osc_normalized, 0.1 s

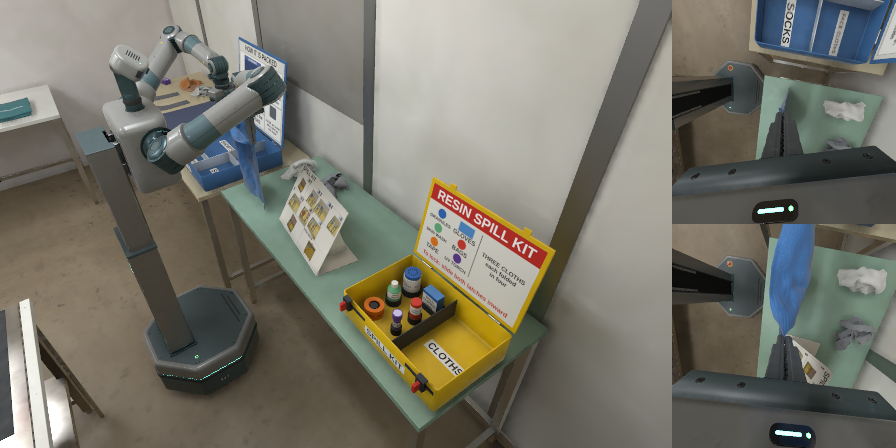R 450 -92 1238, 0 0 -100, 100 -1 0, 3. L 451 151 1235, 0 0 -100, 96 29 0, 3. Base. Camera -176 -1662 2094, 43 65 -63, 82 -57 -4

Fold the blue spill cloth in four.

[-0.050, -0.007, 0.001, 0.000, 0.000, 0.000, 0.93, -0.043, 0.012, 0.007, 0.000, 0.000, -0.026, 1.00, 0.000, 0.000, 0.000]
